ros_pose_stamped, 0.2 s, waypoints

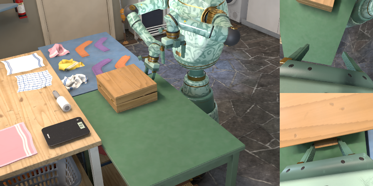R 379 12 872, 28 0 -96, 1 -100 0, 70. L 404 349 1160, 0 0 -100, -100 0 0, 109. Base. Camera 1271 1749 1966, -37 -77 -52, -89 46 -5
right_pose: {position: {x: 0.3791, y: 0.0121, z: 0.8723}, orientation: {x: 0.990, y: 0.003, z: 0.142, w: 0.000}}
right_gripper: {position: 0.0699}
left_pose: {position: {x: 0.4042, y: 0.3491, z: 1.1597}, orientation: {x: 0.708, y: -0.706, z: -0.001, w: 0.002}}
left_gripper: {position: 0.1090}
base: {forward: 0.0000, left: 0.0000, turn_left: 0.000}

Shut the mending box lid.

right_pose: {position: {x: 0.3795, y: 0.0122, z: 0.8699}, orientation: {x: 0.990, y: 0.002, z: 0.139, w: -0.006}}
right_gripper: {position: 0.0659}
left_pose: {position: {x: 0.4045, y: 0.3489, z: 1.1597}, orientation: {x: 0.708, y: -0.706, z: -0.001, w: 0.002}}
